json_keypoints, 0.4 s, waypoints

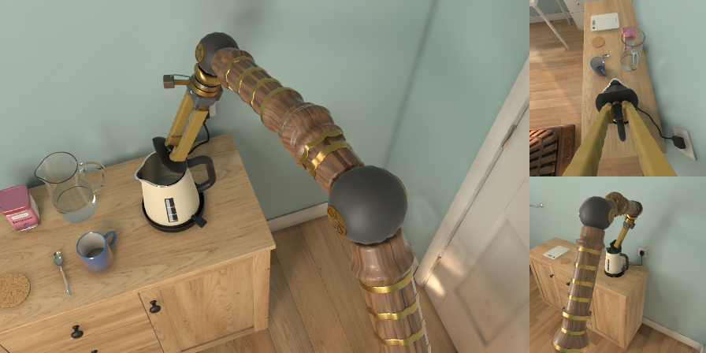R 927 299 283, -1 40 -91, 100 3 0, 21. Camera -8 401 1593, 50 -18 -85, -33 -94 1
{"arm": {"points": [928.3, 250.1, 393.1, 906.8, 298.1, 283.3, 947.5, 299.2, 283.3]}}

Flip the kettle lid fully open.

{"arm": {"points": [929.4, 200.4, 387.4, 908.2, 268.0, 288.6, 947.3, 269.1, 288.7]}}
